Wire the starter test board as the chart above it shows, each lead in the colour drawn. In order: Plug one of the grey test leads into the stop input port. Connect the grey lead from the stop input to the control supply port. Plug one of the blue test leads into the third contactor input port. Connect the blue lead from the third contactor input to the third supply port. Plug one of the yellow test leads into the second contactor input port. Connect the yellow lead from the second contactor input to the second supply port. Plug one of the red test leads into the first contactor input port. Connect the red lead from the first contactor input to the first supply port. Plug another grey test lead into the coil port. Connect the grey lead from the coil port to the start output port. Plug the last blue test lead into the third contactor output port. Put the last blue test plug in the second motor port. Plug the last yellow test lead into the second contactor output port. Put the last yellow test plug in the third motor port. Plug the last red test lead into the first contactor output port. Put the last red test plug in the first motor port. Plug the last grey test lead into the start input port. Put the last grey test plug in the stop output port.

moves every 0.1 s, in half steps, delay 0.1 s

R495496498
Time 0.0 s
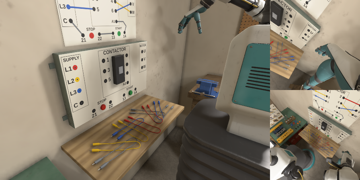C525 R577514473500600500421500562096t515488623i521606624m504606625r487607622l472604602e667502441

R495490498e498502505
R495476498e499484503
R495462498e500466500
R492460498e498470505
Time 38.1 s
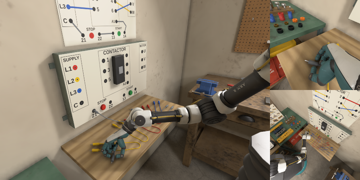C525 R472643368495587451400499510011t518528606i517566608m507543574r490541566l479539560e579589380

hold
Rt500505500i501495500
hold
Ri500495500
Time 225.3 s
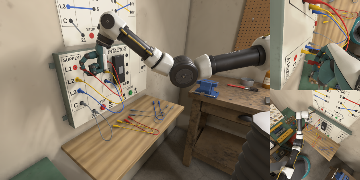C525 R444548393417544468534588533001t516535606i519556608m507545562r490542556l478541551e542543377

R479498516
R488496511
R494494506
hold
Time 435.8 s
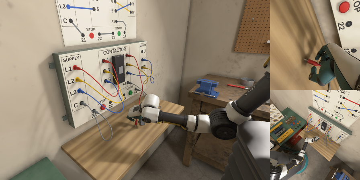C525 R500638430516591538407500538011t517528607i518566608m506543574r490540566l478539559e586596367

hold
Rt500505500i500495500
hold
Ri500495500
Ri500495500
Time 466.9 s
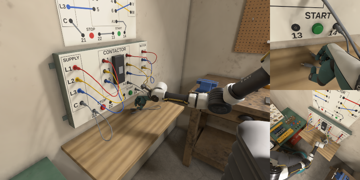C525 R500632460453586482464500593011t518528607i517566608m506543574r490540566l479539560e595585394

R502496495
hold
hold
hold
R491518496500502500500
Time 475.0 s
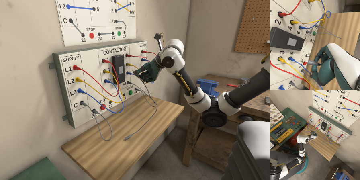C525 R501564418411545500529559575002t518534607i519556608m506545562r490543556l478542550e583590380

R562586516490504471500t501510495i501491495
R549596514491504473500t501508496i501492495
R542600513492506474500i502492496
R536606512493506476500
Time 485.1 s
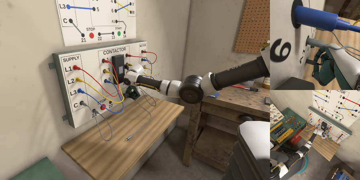C525 R484612457440580498560547564000t513537604i521555607m506545563r490542556l478542551e558567388

R493494499t505504499i500494496m500499504r500500503l501499502
R496494498t505496503i499503499m500500507r500499504l500499504
R498494497t504492502i498509500m500499510r500498508l501498507
R502492496t504492503i498509501r500499504
R511484496t503494501i498507501l500499504
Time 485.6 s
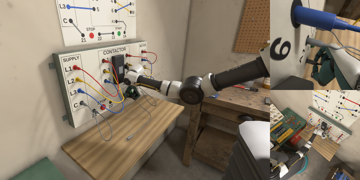C525 R484612457440580498560547565001t514535605i520558607m506544568r490542559l478541554e559568388

R527474491t501499500i499502500m500500502r500500502l500500502
R545468482t500501499
R562472467i500499500r500500502
R574486451r500500502
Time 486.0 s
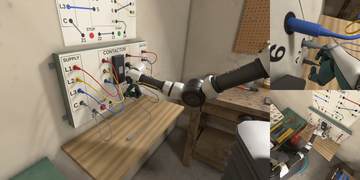C525 R488609456440580498560547565011t518529607i518566608m506543574r490541565l478539559e564573389

R581500440
R586510433
R589516429
R589518426
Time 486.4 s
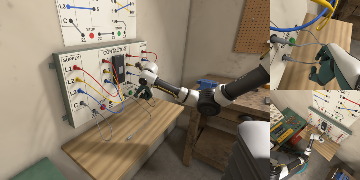C525 R504608445440580498560547565010t518529606i518565608m506543574r490541566l479539560e582585389

R583518428500496500500t500499500i500501500
R560514439503490501500
R535514448505480502500
R506514458508470502500
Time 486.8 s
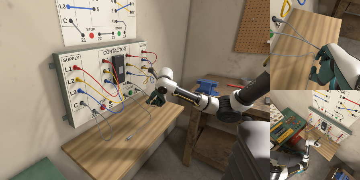C525 R520612432440580498558546567011t518529606i518566608m506543574r490541566l479539560e603592387

R491512464511464503500
R484510468513462502500
R484510468514462504500
R484510468514464504500
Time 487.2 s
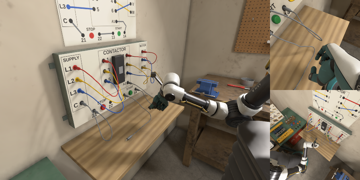C525 R519615424440579489540541582011t518528606i518566608m506543574r490541566l479539560e609595381

R484510468514464504500
R484510468514464504500
R484510468514462504500
R486510467513462502500
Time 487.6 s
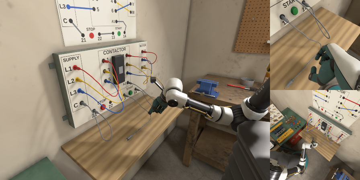C525 R517617419442579483520535591011t518528606i518566608m506543574r490541566l479539560e612597376

R484510468513462502500
R483510466514462504500
R483510466512464505500
R483510466512464505500
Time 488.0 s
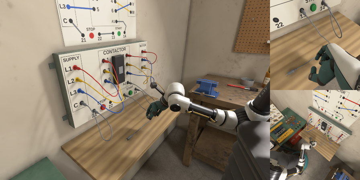C525 R513620412447581474491525596011t518528606i518566608m506543574r490541566l479539560e614599372

R484510468513464502500
R484512468513462502500
R482510469514462504500
R483510466514462504500
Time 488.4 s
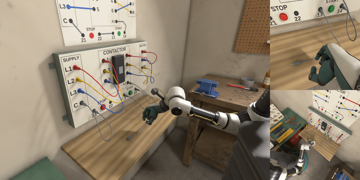C525 R510622405452582468466516593011t518528606i518566608m506543574r490541566l479539560e615600369

R483508466514462504500
R483508466513462502500
R482508469513464502500
R481510467511464503500
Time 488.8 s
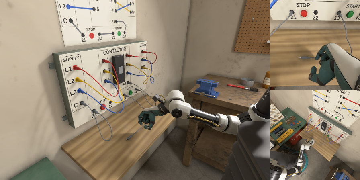C525 R507625399460584464443507582011t518528606i518566608m506543574r490541566l479539560e615600367

R480512477511468503500
R467516498508478502500
R456520523504488502500
R447522539
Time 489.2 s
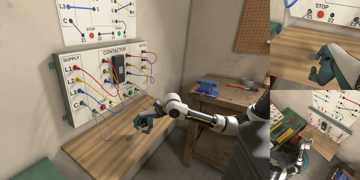C525 R503628395466586463426501568011t518528606i518566608m506543574r490541566l479539560e611600366

R452520541
R472510523502500499500
hold
hold
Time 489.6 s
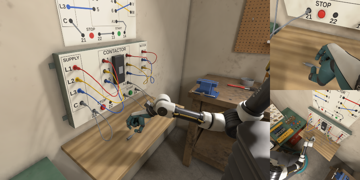C525 R494632401467586462425500566011t518528606i518566608m506543574r490541566l479539560e602599371

hold
R492518493500498500500
R481540490500496500500
R480546489500496500500
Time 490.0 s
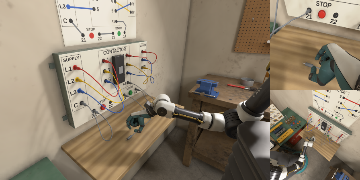C525 R494632402467587463425500566011t518528606i518566608m506543574r490541566l479539560e601599370

R485536490
R494526494500498500500
R500520496
R502510499
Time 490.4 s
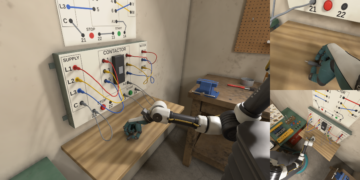C525 R490642400468587461423500564011t518528606i518566608m506543574r490541566l479539560e597599368

hold
hold
Rt500505500i500495500
hold
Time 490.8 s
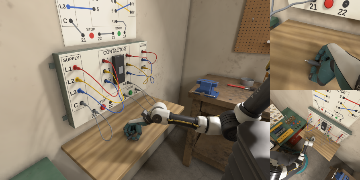C525 R490643400468586461423500564011t518528606i518566608m506543574r490541566l479539560e597599368

Ri501495500
Ri501495500
Ri501495500
R501498497t499502500i500495500
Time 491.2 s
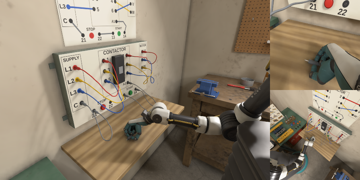C525 R490643400468587461423500564003t518533606i519560608m506543574r490541566l479539560e597599368

Rt500502499i500497499m500500499r500500499
Rt501509496i502491495m500500497r500500497l500500498
Rt502515492i503486491
Rt502515492i503485491m500500497r500500497l501500497
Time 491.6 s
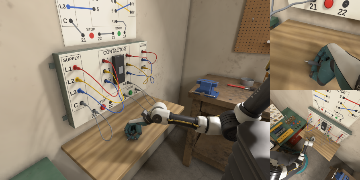C525 R490643400468587461423500564001t518534606i519557608m507543573r490541565l478539559e597599368

Rt501511494i501489494m500500497r500500497
Rt500507497i501494497m500500497r500500497l501501498
Rm500500497r500500497l501501498
Rm500500497r500500497l500500498
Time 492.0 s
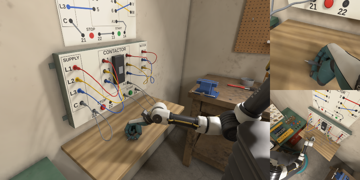C525 R490643400468587461423500564000t518534606i519556607m507543569r490541561l479540556e597599368

Ri501493497m500500497l500500498
Rm500500497r500501497l500500498
hold
R501498497m500501498l500501498
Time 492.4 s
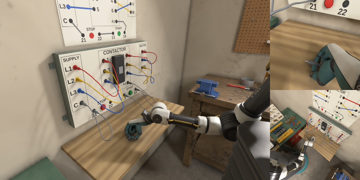C525 R490643400468587461423500564001t518534606i519556608m507543566r490540559l479540553e597599368

R508492491
R516484484r499501499
R523474480
R523470480
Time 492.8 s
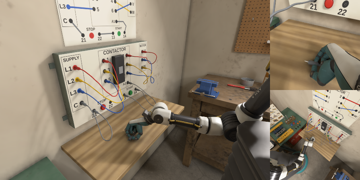C525 R492642398468587461423500564001t517534606i518557608m507544563r490542557l478541551e599599367

R521460481
R517450486
R509442492
R502440499500502500500i501492495m500501499r500501499
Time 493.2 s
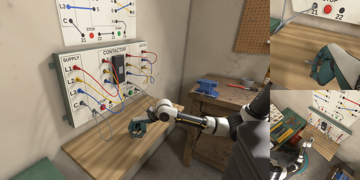C525 R496635395468587461423500564001t517534606i518557608m507544563r490542556l478541551e604600366

R509438511497510499500i501493496
R522436519495520498500t501507497
R543432515491528496500
R550426499486534496500t501508496i501492496
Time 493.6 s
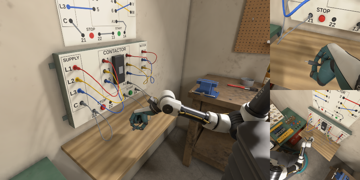C525 R498623397466586462428501569002t517534606i519556608m507545563r490543556l478541551e606600369

R533418486486536499500t502509495i502491495
R507416480487538501500t501511495i502489494
R496438489487538501500t502512494i503488493
R501470502487538498500t502514493i503487492
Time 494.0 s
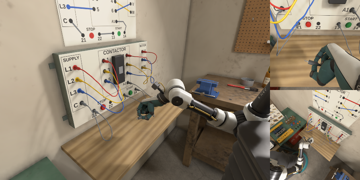C525 R505608396457583464447509584002t518534606i519556608m507545562r490543556l478541551e608600368

R510496517487538498500t502515491i503486491
R515506526488538500500t501511494i502490494l500501500
R507510533487538498500t500507497i501494497
R492508534487538498500
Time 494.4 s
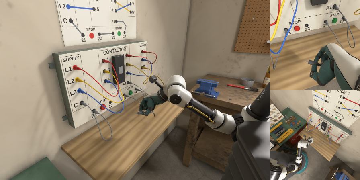C525 R506605399448580469471517594001t518534606i519556607m507545562r490543556l478542551e605601364

R471504535486538499500t501507496i501493496
R461504533485538497500t501507497
R453502536485538497500
R449502536485538497500
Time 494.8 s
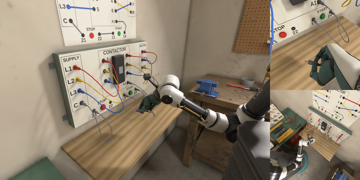C525 R502607407442578476496527596002t517534606i519556608m507545562r490543556l478542551e597599365

R446502535485538497500
R447502532484538495500t502509496i502492496
R449502531485538497500t501507496i501493496
R452502529486538496500t501509496i501492496
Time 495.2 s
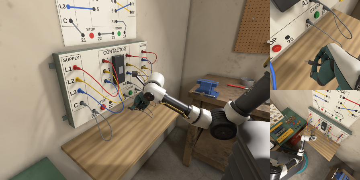C525 R491608415438577482522538590002t518534606i519556608m507545562r490543556l478542551e582595367

R456504527489538497500t501507496i501493496
R461504524489538497500t501508496i502492495
R467508523491538496500t501507497i501493496
R468506525492536498500
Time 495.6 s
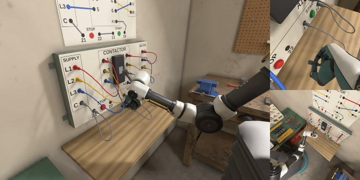C525 R482609421437577492545545577002t518534606i519556608m507545562r490543556l478542551e568587368

R463504528495524498500
R460500532497512499500t501508496
R475496521500504500500
R492496507t501509495i502491495
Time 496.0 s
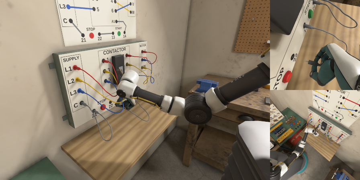C525 R474611428437578499558547566002t518534606i519556607m507545562r490543556l478542551e558578370

Rt501508496i501492496
Rt501507497i501493497
R501494497
hold
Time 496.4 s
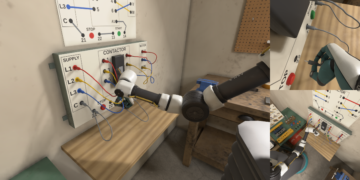C525 R473611429437578500559547566002t518534606i519556608m507545562r490543556l478542551e557577371

hold
hold
hold
R490496506499500498500
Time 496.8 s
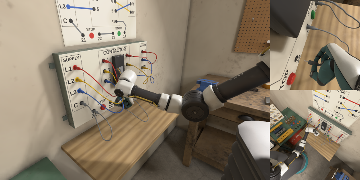C525 R473611429437578500558547566002t518534606i518556608m507545562r490543556l478542551e556577371

R478496515498500497500
R474496519498500497500
R478496515
R487496510499500498500
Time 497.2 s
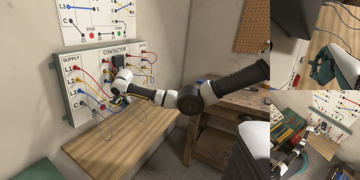C525 R468611432438579499559547565002t518534606i518556608m507545562r490543556l478542551e552571372

R491494505
hold
hold
hold
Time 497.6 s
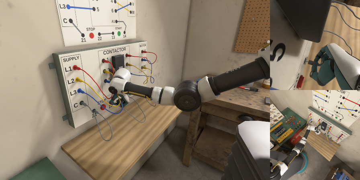C525 R467611433439579499560547565002t518534606i518556608m507545562r490543556l478542551e549567373

hold
hold
R502492499
R501490502
